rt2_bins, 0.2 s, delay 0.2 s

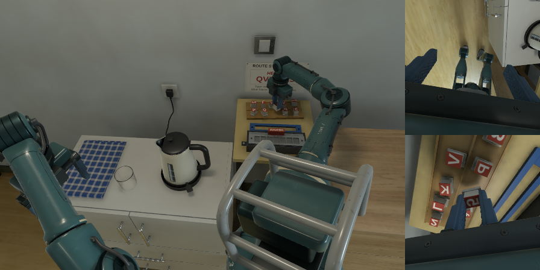R 255 -723 67, 0 0 -100, -86 52 0, 22. L 506 126 400, 0 0 -100, 0 -100 0, 110. Base. Camera 36 242 934, 37 -56 -74, -88 -48 -8

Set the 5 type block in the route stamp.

0 129 153 135 129 128 200 254 128 128 128 128 128 128 0 128 128 128
